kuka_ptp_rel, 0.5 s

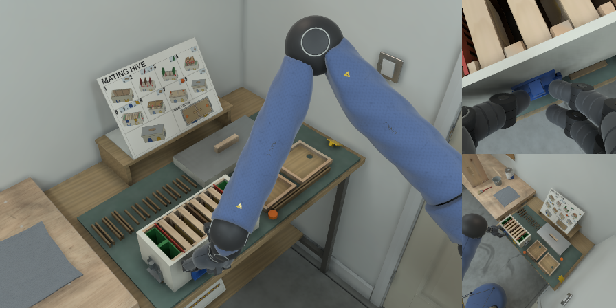R joints -26 131 -11 122 -54 -11 -33, 522 -725 87, 4 -46 -88, -97 20 -15, 18, tips 0 -21 176, 15 20 178, -15 19 178. Torso joints 624. Base. Camera 818 -18 1189, -36 -65 -66, -87 49 -1

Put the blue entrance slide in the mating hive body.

PTP_REL {A1 4.11, A2 2.14, A3 -0.20, A4 2.36, A5 -1.73, A6 2.75, A7 1.07}
GRIP(20.1)
SET_thumb({thumb_x 0.0, thumb_y 4.0, thumb_z -0.4})
